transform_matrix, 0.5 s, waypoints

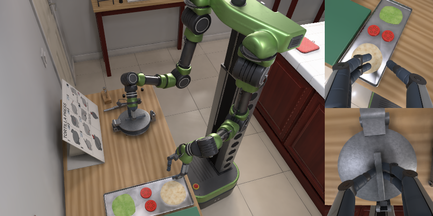R 503 -138 952, 8 4 -100, -16 -99 -5, 7, tips 0 -12 144, 12 12 147, -12 12 146. L 472 297 993, 55 12 -82, 21 -98 0, 32, tips 0 25 145, 12 -24 147, -12 -24 147. Base. Camera 811 828 2133, -31 -60 -74, -90 44 2
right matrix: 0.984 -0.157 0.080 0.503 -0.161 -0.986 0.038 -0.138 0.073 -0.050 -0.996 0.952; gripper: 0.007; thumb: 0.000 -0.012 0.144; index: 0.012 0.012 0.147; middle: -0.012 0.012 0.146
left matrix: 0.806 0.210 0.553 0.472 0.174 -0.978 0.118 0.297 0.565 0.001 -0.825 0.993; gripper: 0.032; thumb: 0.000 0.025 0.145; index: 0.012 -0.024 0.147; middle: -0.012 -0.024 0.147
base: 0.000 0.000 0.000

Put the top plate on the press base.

right matrix: 0.984 -0.157 0.080 0.503 -0.159 -0.987 0.023 -0.142 0.075 -0.035 -0.997 0.949; gripper: 0.000; thumb: 0.000 0.021 0.122; index: 0.012 -0.017 0.130; middle: -0.012 -0.014 0.132
left matrix: 0.808 0.212 0.551 0.471 0.174 -0.977 0.121 0.297 0.564 -0.002 -0.826 0.993; thumb: 0.000 0.025 0.146
